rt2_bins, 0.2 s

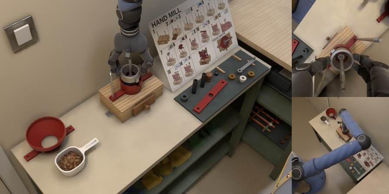R 765 -195 168, 1 0 -100, 91 42 1, 62, tips 0 -39 178, 15 46 180, -15 45 180. Base. Camera 243 515 1095, 34 -53 -78, -84 -55 0

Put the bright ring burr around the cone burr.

0 127 126 122 128 125 130 176 128 128 128 128 128 128 128 128 128 128 128 128
